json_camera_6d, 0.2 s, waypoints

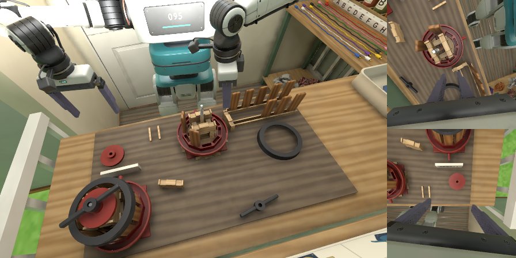R -333 -62 590, 6 54 84, -100 10 0, 128. L 111 -100 588, 15 55 82, 6 -84 55, 34. Base. Camera 664, -5 -54 -84
{"right": {"position": [-0.333, -0.062, 0.590], "rotation": [0.080, 0.838, -0.540, -0.995, 0.097, 0.004], "gripper": 0.128}, "left": {"position": [0.111, -0.100, 0.588], "rotation": [-0.987, 0.033, 0.156, 0.058, -0.836, 0.545], "gripper": 0.034}, "base": [0.000, 0.000, 0.000]}

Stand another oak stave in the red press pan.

{"right": {"position": [-0.333, -0.061, 0.590], "rotation": [0.080, 0.837, -0.541, -0.995, 0.097, 0.003], "gripper": 0.128}, "left": {"position": [0.142, -0.144, 0.621], "rotation": [-0.976, 0.180, 0.124, -0.084, -0.834, 0.546], "gripper": 0.035}, "base": [0.000, 0.000, 0.000]}
